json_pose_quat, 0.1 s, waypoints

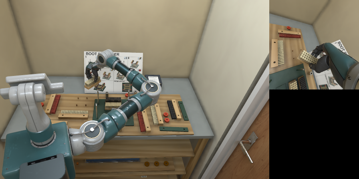R 567 -272 227, 0 0 -100, 86 51 0, 27, tips 15 25 124, 24 67 125, 7 68 126, -10 43 56, -22 42 51. Base. Camera -437 -106 996, 70 -32 -64, -36 -93 7
{"arm": {"position": [0.567, -0.272, 0.227], "rotation": [0.002, -0.495, -0.869, -0.002], "gripper": 0.027, "thumb": [0.015, 0.025, 0.124], "index": [0.024, 0.067, 0.125], "middle": [0.007, 0.068, 0.126], "ring": [-0.010, 0.043, 0.056], "little": [-0.022, 0.042, 0.051]}, "base": [0.000, 0.000, 0.000]}

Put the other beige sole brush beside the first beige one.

{"arm": {"position": [0.528, -0.312, 0.253], "rotation": [0.002, -0.629, -0.778, 0.001], "gripper": 0.011, "thumb": [0.017, 0.047, 0.118], "index": [0.022, 0.056, 0.122], "middle": [0.006, 0.056, 0.121], "little": [-0.021, 0.041, 0.052]}}
